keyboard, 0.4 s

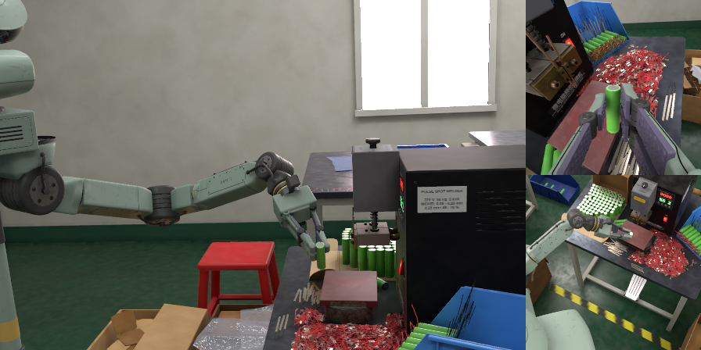R 89 404 1186, 32 50 -81, -95 19 -25, 17. Camera 529, -1 21 98, 100 6 0

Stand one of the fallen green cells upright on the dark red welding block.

> d9 f8 s31 k16 q5 j1 x17
